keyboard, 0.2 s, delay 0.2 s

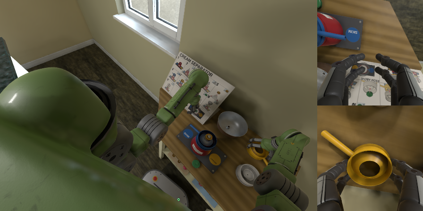R 617 801 214, 7 99 10, -84 0 54, 93, tips 19 -56 148, 18 53 147, -18 52 147, -18 -55 147. L 177 659 425, 0 100 1, -75 -1 66, 24, tips 19 20 146, 18 -20 147, -18 -20 146, -18 20 147. Base. Camera 1591, 0 83 56, 100 0 0

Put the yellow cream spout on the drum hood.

R> a22 r36 w2 q2 x15
